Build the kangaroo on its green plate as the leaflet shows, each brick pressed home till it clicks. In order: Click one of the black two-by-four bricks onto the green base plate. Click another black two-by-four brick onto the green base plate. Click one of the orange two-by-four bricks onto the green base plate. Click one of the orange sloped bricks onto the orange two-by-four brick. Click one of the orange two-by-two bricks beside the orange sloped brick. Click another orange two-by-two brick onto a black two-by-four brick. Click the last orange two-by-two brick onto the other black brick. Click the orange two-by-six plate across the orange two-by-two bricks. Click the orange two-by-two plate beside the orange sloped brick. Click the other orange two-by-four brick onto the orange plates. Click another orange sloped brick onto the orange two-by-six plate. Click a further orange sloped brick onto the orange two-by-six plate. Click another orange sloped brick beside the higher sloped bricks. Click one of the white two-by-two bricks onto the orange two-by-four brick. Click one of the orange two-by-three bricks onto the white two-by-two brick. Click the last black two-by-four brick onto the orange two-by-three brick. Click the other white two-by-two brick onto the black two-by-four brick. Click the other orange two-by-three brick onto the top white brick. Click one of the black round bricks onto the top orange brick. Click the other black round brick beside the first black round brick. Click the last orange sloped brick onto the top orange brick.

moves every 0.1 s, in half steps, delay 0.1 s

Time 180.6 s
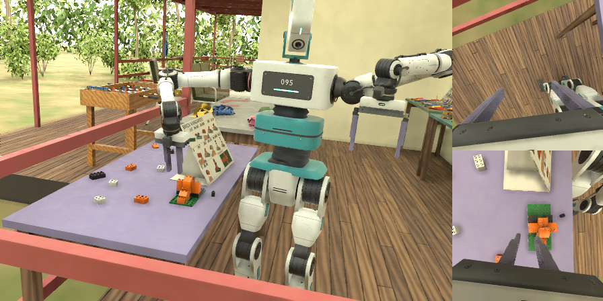C515 R454629620509598518590500456040e440543680 L624578547500600500410500543128e687504586

R385516517492556508500
R385518523492558508500
R387520532494558509500
R390522536495558511500e503494519
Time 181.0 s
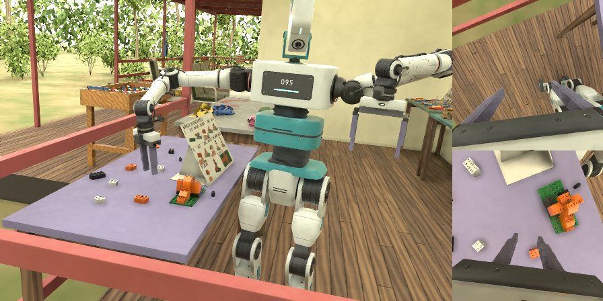C515 R426633624510599507560499420053e441542688 L624578547500600500410500543128e687504587

R392524543495556511500e501494511
R393524548495554511500
R399528551497548512500
R409532552500542510500
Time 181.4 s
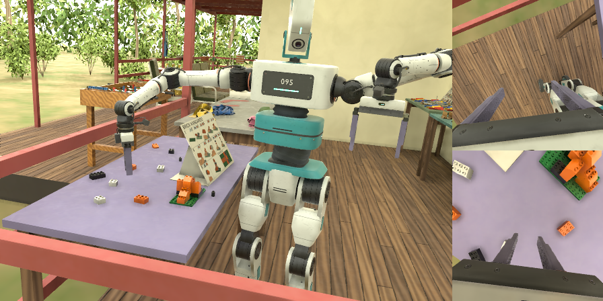C515 R405637633506600501526500404053e441542689 L624578547500600500410500543128e687504586

R430534542500530508500
R456534528500518506500
R478524513500510502500
R493512502
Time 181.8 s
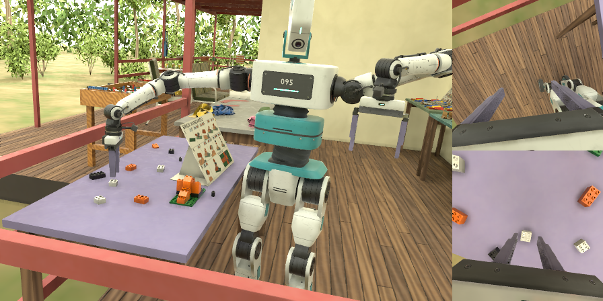C515 R389644642501600500502500400053e441545686 L624578547500600500410500543128e687504586

R498502500501500502500
hold
R500500500
R500512500
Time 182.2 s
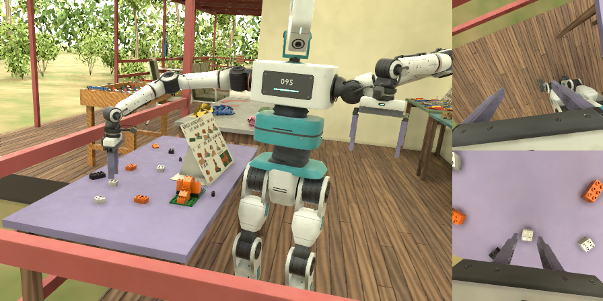C515 R389646642500600500501500400053e441546685 L624578547500600500410500543128e687504586

R500530500
R500538500
R500534500
R500524500
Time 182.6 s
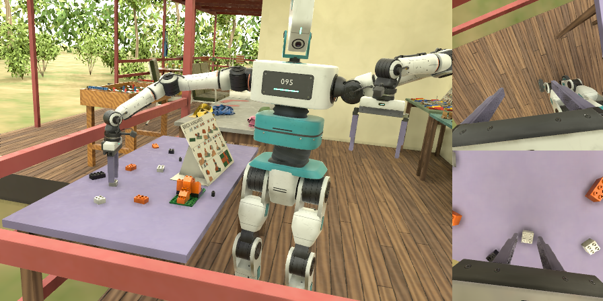C515 R388652642500600500501500400053e441549682 L624578547500600500410500543128e687504586

R500514500
R500506500
hold
hold
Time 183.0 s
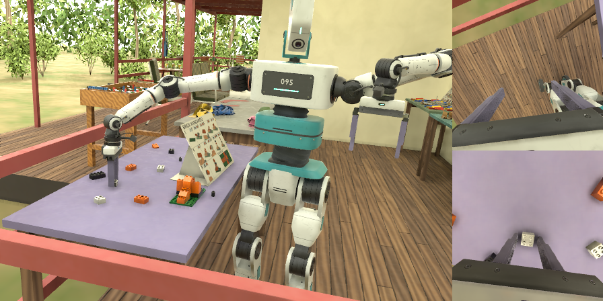C515 R388655642500600500501500400053e442550681 L624578547500600500410500543128e687504586

R500500500500500500460
R500500500500500500460
R500500500500500500460
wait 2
R500500500498500500464
hold
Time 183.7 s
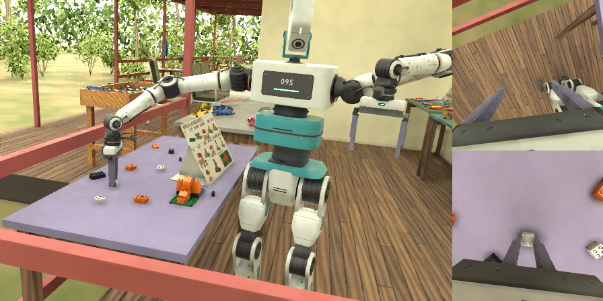C515 R389655642500600500501500400031e442550681 L624578547500600500410500543128e687504586

hold
hold
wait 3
R500480500
R507458498502504500500
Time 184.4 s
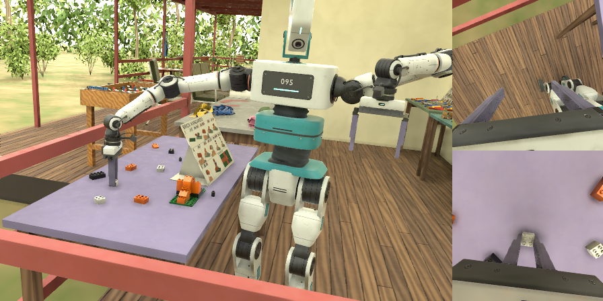C515 R389655642500600500501500400031e442550681 L624578547500600500410500543128e687504586

R539448493500520500500
R575450488500538500500
R598454485500554498500
R610460482499564498500
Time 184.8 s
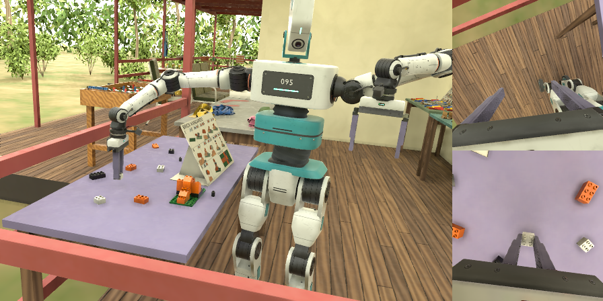C515 R397645641499600500486500401031e442543691 L624578547500600500410500543128e687504586

R612466480499572498500
R610468480500576498500
R606470481500576498500
R603472482499576498500
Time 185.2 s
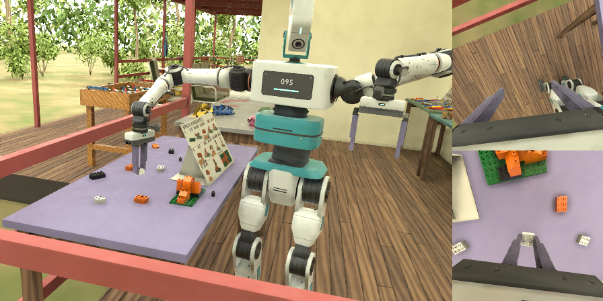C515 R423636636499600500433499426031e445538702 L624578547500600500410500543128e687504586

R605474483499576498500
R607474483500576498500
R610476480500574498500
R614478479500574498500
